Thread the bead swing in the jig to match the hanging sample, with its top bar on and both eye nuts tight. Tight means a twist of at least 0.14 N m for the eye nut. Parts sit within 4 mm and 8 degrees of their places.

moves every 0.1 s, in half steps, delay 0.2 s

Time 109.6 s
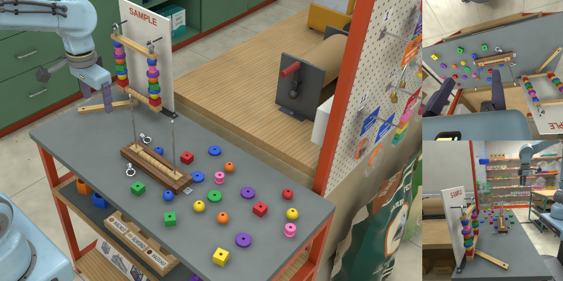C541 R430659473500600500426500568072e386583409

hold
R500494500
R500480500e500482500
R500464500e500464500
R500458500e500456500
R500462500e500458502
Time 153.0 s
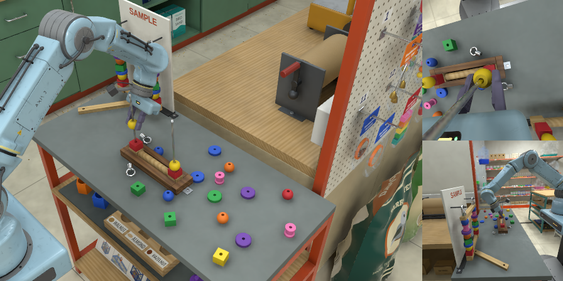C541 R443716514466586463426500567030e425622479

R500536500
R500520500502500500514
hold
R500502500500500500500
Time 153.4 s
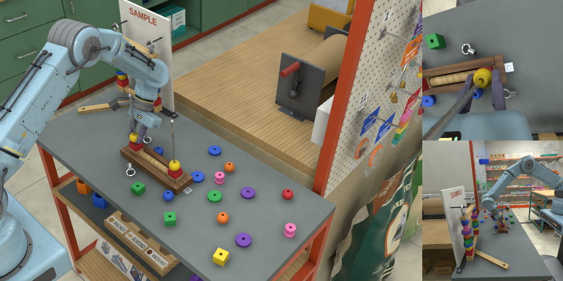C541 R443726514466587463426500567032e426628481

hold
hold
hold
R502478510
R506456517
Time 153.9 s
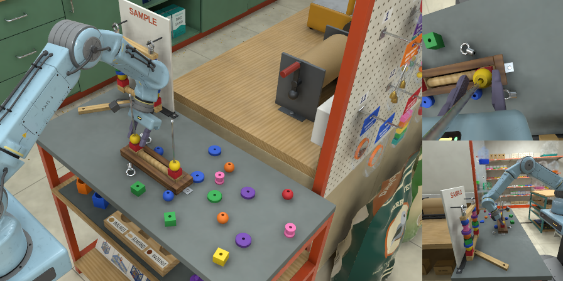C541 R443726514466587463426500567044e426628481

R512436518500506500500
R518428515500514500510
R526424505500518500500
R533434493500518500500
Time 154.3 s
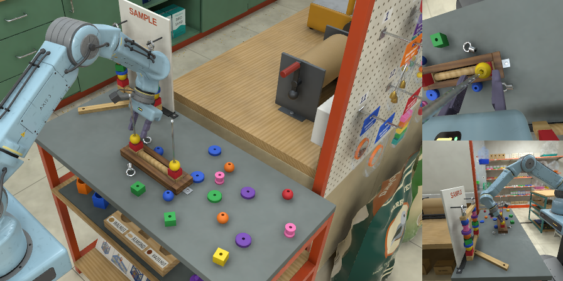C541 R445716517465587464428500570044e426623479

R549454481500520500500e516484478
R565474469500522500500
R580492462500522500500
R587506458500522500500
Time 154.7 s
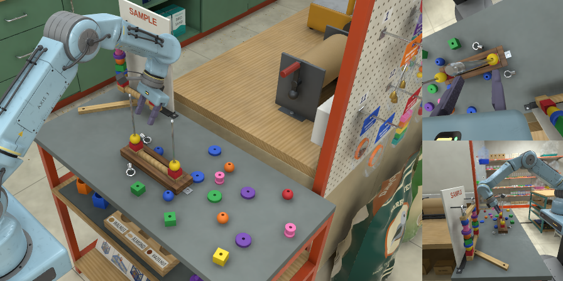C541 R454703515461587470439500579054e429620474

R587516458500522500500
R587520460500524500500
R587524460500524502500
R587532460500524502500
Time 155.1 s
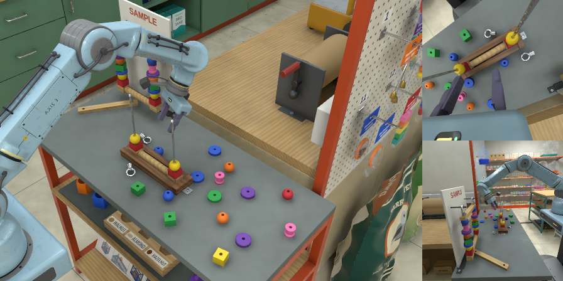C541 R475705505456587478456500590054e441625469

R578542464500524500500
R569554468500524500500
R552566476500524500500
R537572484500522500500
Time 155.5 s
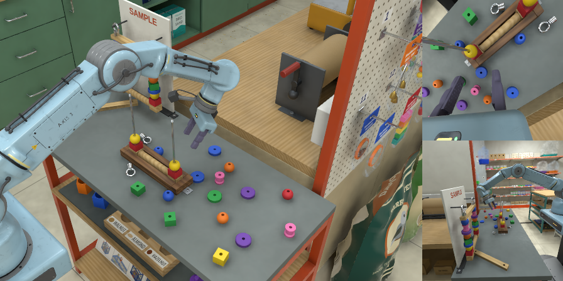C541 R490712498452587485470500596054e454637464

R518564490500516498500
R507550494500510498500
R500530498500506500500
R498516498
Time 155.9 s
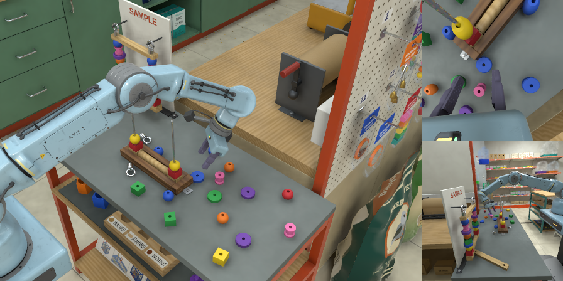C541 R497726495451587492484500599054e459646463

hold
hold
hold
hold
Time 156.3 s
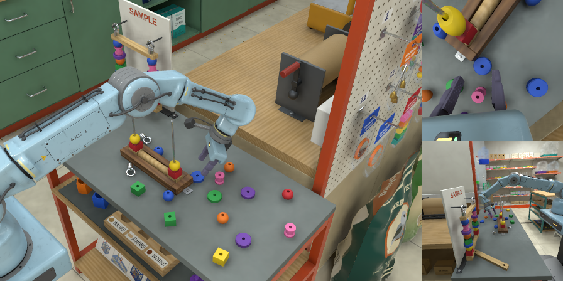C541 R497729494450586493486500599054e459647463

hold
R496516499
R489534498
R485544497
R487540497
R489530496
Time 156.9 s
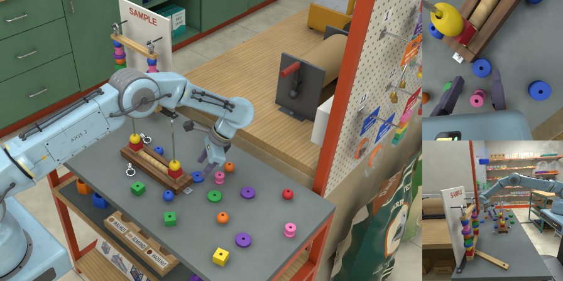C541 R495734494450586493486500599054e459649463

R495520495
R497508497
hold
hold
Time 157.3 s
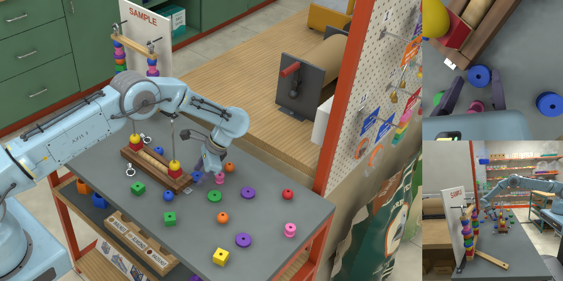C541 R493740493450586493486500599054e459650464

hold
R500500500500500500460
R500500500500500500460
R500500500500500500460
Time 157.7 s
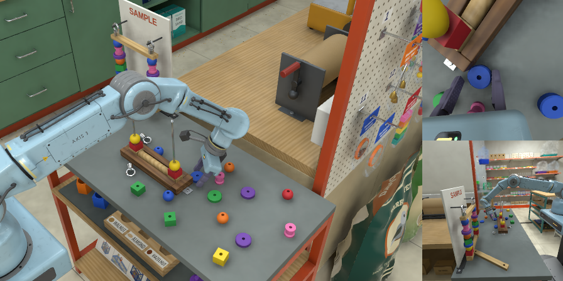C541 R493740493450586493486500599054e459650464

R500500500500500500460
R500500500500500500490
R500500500500500500490
R500488500500498500490
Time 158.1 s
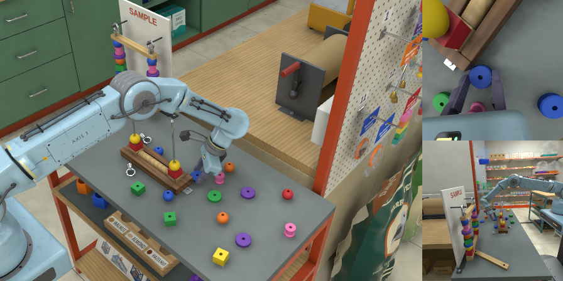C541 R493740493450586493486500599041e459650464

R500464500
R496438501500492500500
R494416499500480500500
R488404501500472500500
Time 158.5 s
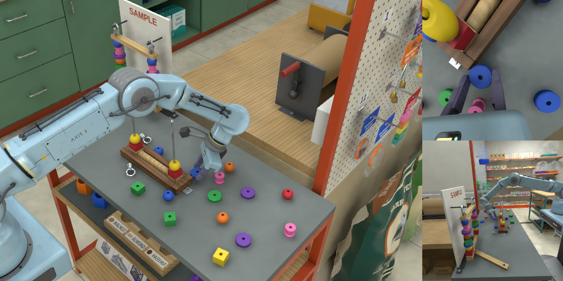C541 R493733493451587492483500599040e458645463

R482396502498472502500
R479396498498470502500
R481398490500466502500
R484406481500464500500
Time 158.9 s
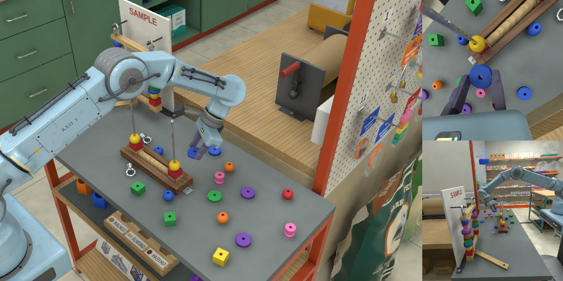C541 R490711493453586481463500593040e452632463

R489410478500462498500
R491414479500462498500
R494416481500464500500
R490424484500470500500
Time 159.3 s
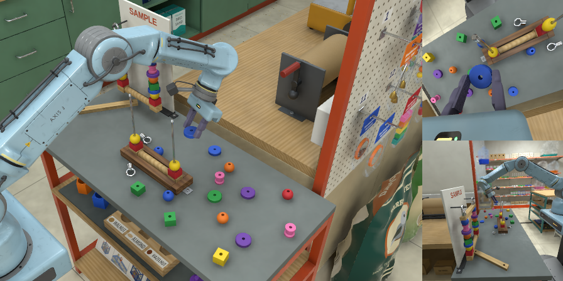C541 R487691489461587469439500579040e445619460

R479444488500480500500
R476466493500488500500
R485486495
R493496497
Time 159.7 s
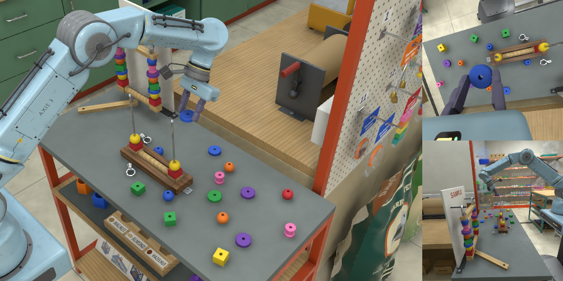C541 R483678486467587463426500567040e439610457

hold
hold
hold
hold
hold
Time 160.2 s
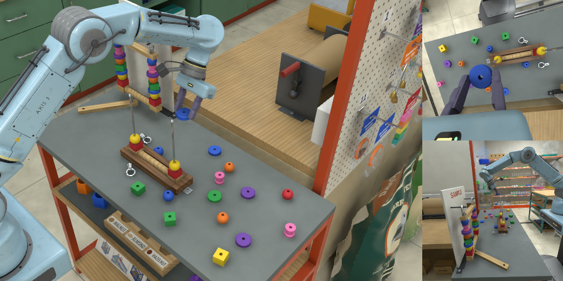C541 R482678486467587463426500567040e438609456

R480502502
R462504502
R460506503
R470508503
R484510502
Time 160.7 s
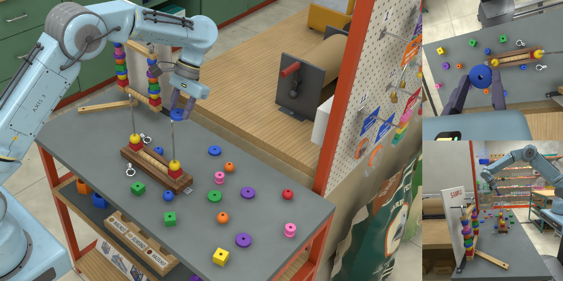C541 R476679486467587463426500567040e435606456

R494510501
R500512500
R500514500
R500508500
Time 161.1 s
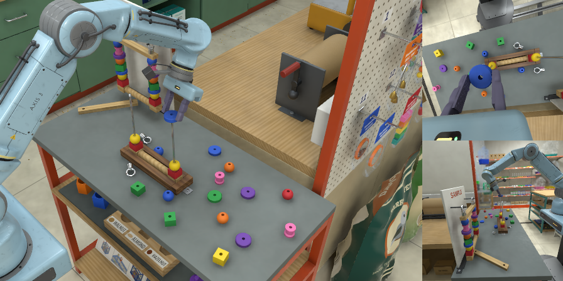C541 R474681486467587463426500567040e434605456

hold
hold
hold
R500526500
R500552500
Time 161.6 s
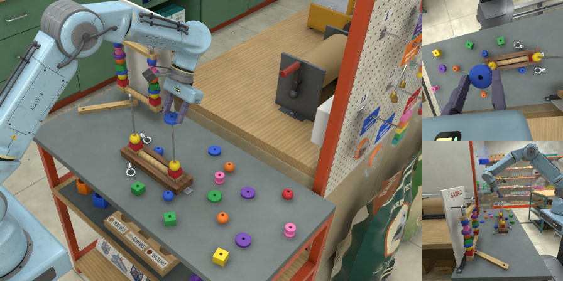C541 R474682486467587463426500567040e434606456

R500578500e513530524
R500592500
R500602500500500500500
R502598500
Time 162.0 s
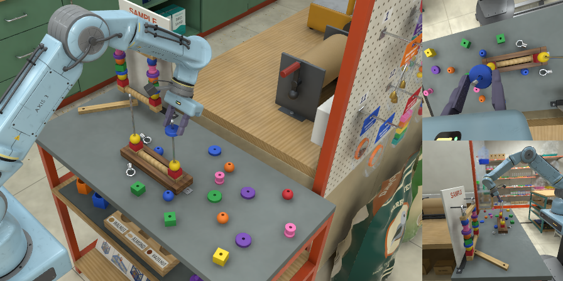C541 R474698486466587463426500567040e437612461

R500582500
R500566500
R500542500
R500524500500500500513
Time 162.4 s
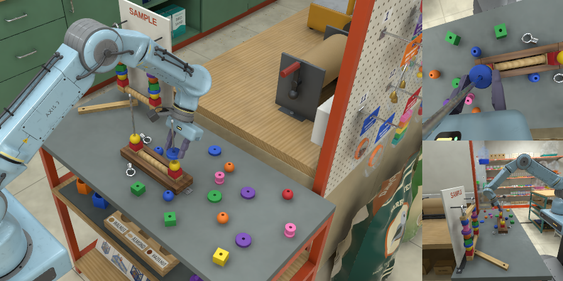C541 R474716486466587463426500567040e442621465

hold
R500502502
hold
R500500500
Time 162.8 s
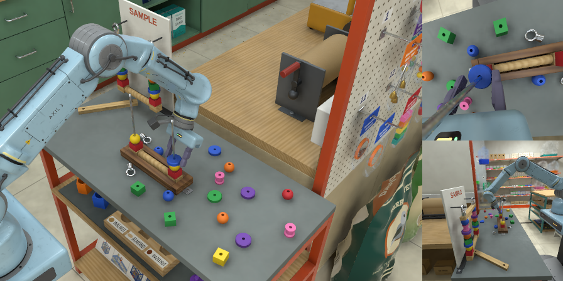C541 R474719486466587463426500567054e442623466

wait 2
R502478508
R504456518500498500500
R506450517500490500500
R511458512500478500500
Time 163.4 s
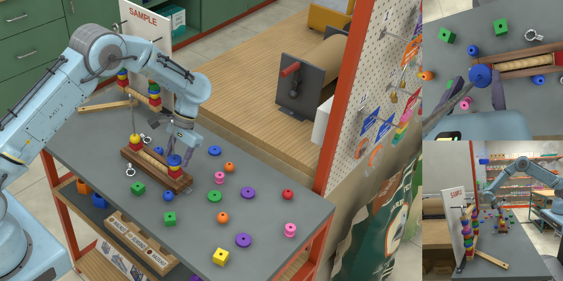C541 R475716488466587463426500567054e441621466

R518468515500470500500
R521476520500464500500
R524488525500462500500
R527496529500462500500
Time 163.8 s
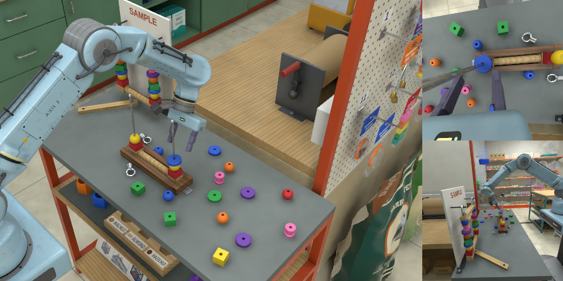C541 R477707491473587458415500553054e439620467

R529502530500462500500
R529502530500462500500
R529500530500462500500
R530500532500462498500
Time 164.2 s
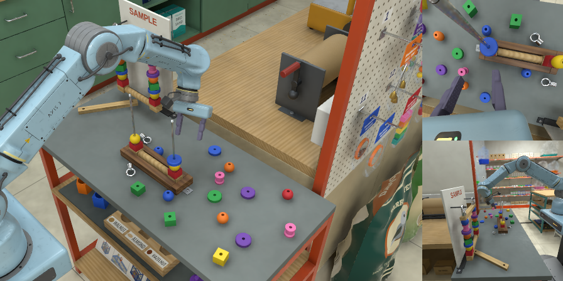C541 R483706497486587452404500527054e439625471

R527502531500462498500
R527504531500462500500
R529510530500462500500
R529516530500462500500
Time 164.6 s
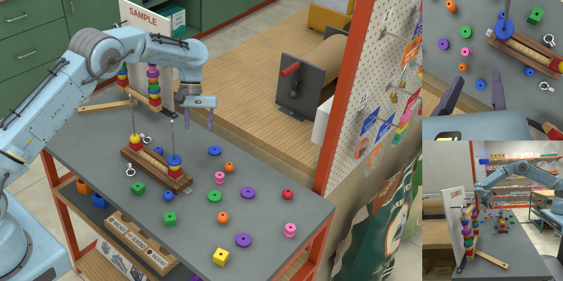C541 R489707504501587450400500498054e439631474

R525522527500462500500
R521526522502462500500
R517532521502462500500
R514536515500462498500
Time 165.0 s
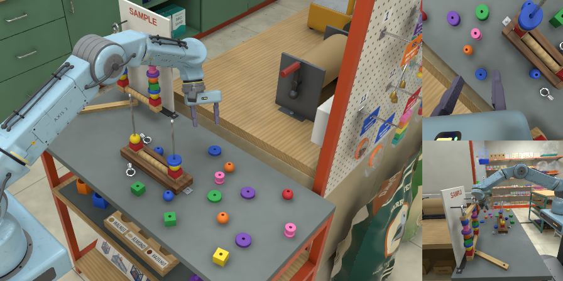C541 R495711510515587452405499470054e439636477

R511538512500462498500
R510538510500462500500
R512538508500462500500
R511540506502462500500
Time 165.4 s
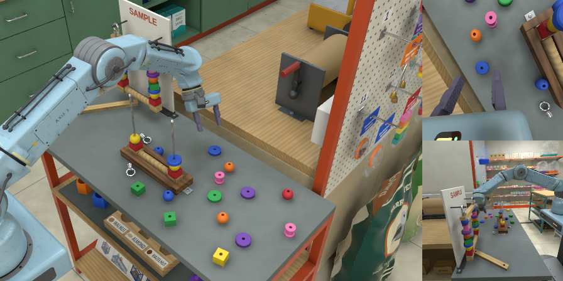C541 R498718514528587458417500444054e439637478

R509538504502466500500
R509534502500470500500
R506524501500482500500
R505512497
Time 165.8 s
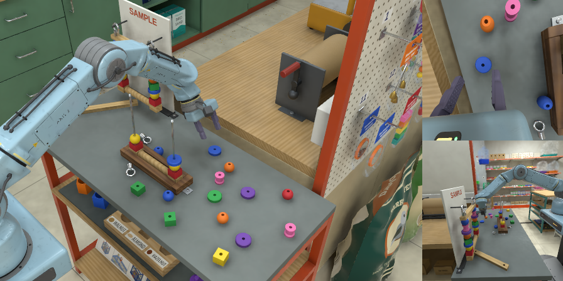C541 R500727515538587468435500424054e440637477

R503504497
R502502500500500500500
R500500500
hold
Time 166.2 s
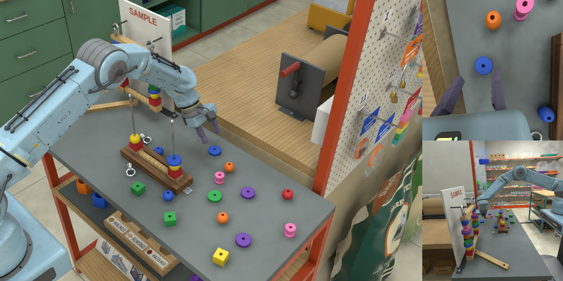C541 R501729515540587470440500420054e441638477

hold
R503516495
R508534490
R512544489
R512542491
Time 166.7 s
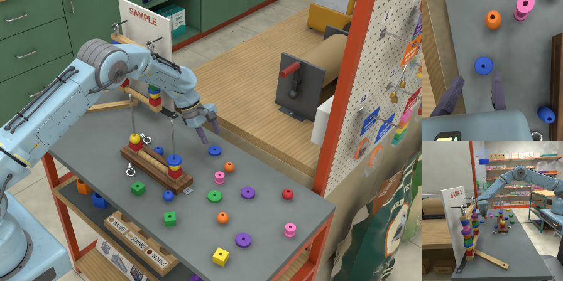C541 R502732514540587470440500420054e442640477

R509532496
R508520498
hold
R500502500
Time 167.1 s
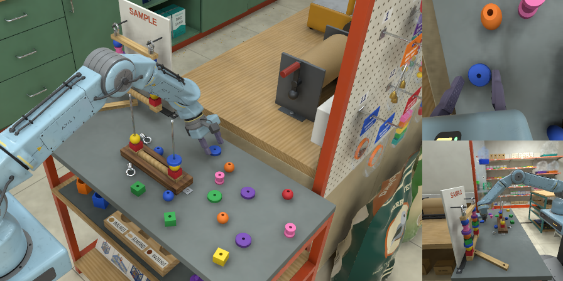C541 R504740512540587470440500420054e444645477

R500500502
hold
R500500500500500500460
R500500500500500500460
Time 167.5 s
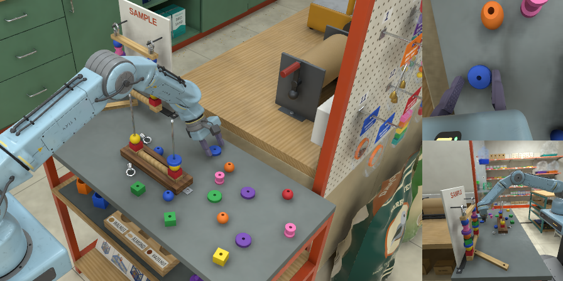C541 R504740512540587470440500420054e444645478

R500500500500500500460
R500500500500500500460
R500500500500500500462
hold
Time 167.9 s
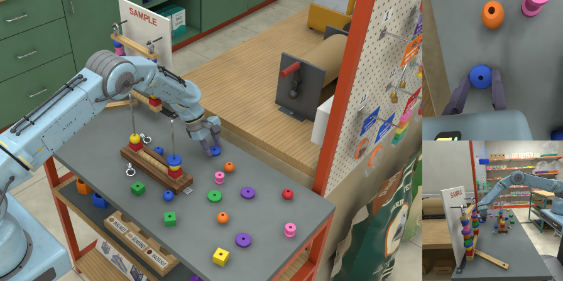C541 R504740512540587470440500420038e444645478

R498496500
R492478500
R484454502
R468434503500502500500
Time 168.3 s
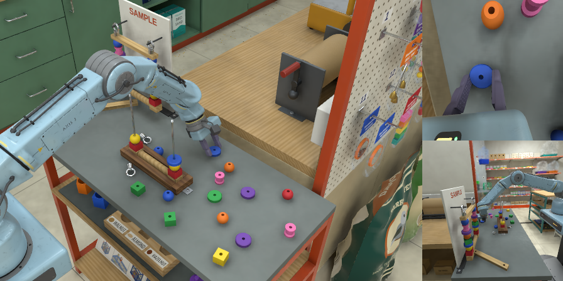C541 R504740512540587470440500420038e444644477

R453422502
R443418502500504500500
R439418503
R435422504498504500500
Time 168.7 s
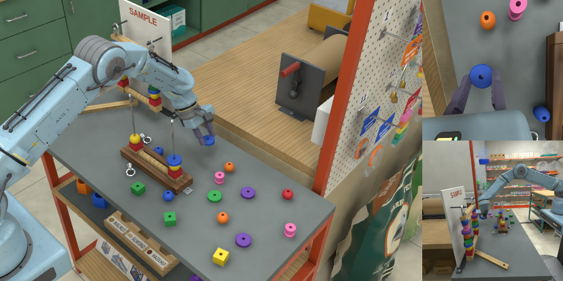C541 R496725513540587470439500421038e436629475

R433424505498504500500
R431424505500504500500
R431426505500504500500
R431426503
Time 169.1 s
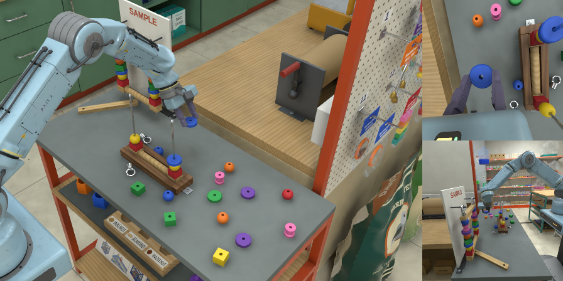C541 R482708514539587469437500422038e426615472

R429428503500504502500
R427430504500504502500
R427432504498504500500
R428440506
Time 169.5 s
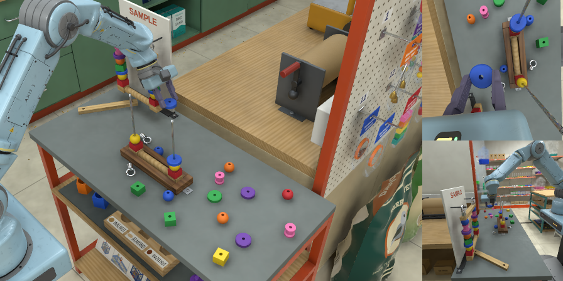C541 R467692514538587468435500424038e415603467

R428448506500504500500
R437464504
R451480503
R472494502
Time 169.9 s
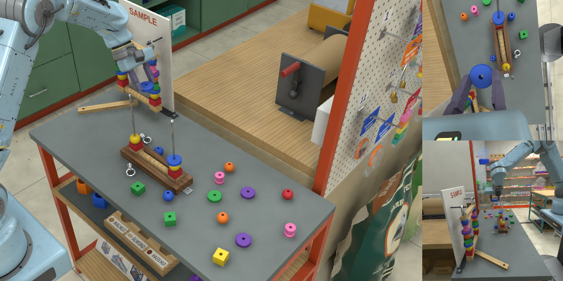C541 R451679515537587467433500426038e406597464

R486500501
hold
hold
hold
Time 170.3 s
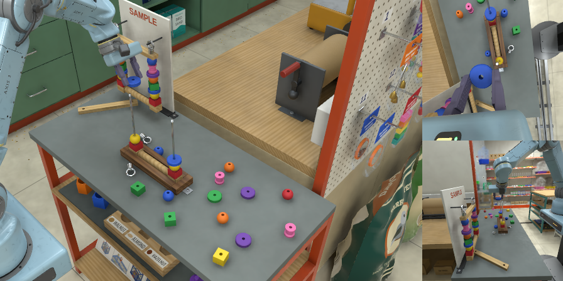C541 R446678516537587467433500426038e404596464

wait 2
R496504482
R492506465
R492506463
R492508473
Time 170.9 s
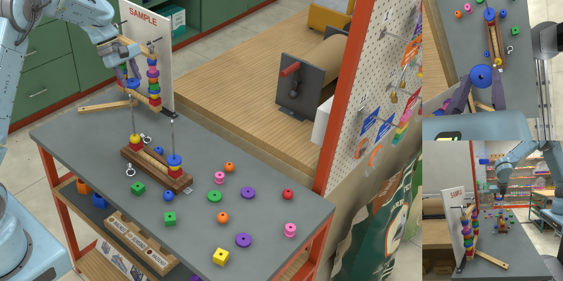C541 R445678512537587467433500426038e404594461

R495510487
R499512494
R500514500
R500514500
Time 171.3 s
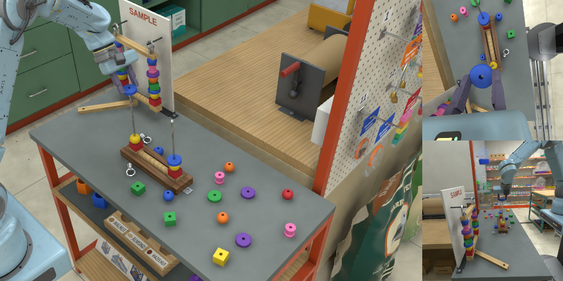C541 R444680508537587467433500426038e404593459

hold
R500502500
hold
hold
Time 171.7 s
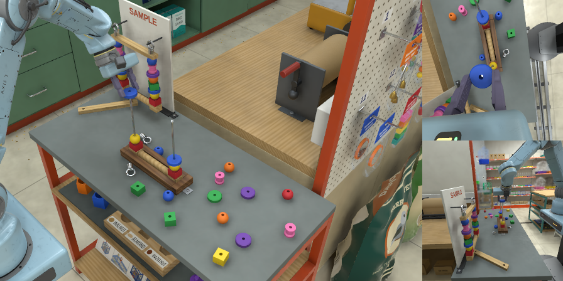C541 R444682508537587467433500426038e404593460

R500524500
R500552500
R500578502
R500592502
R500600500
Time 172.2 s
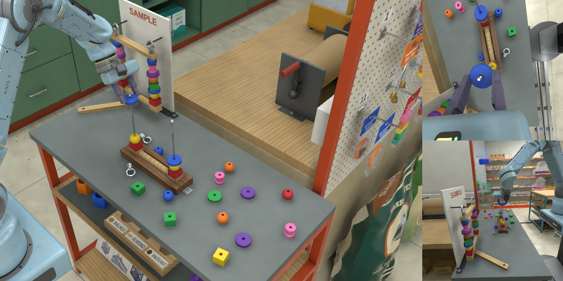C541 R444692508537587466433500426038e406597464

R500598500500500500500
R500584500
R500568500
R500542500
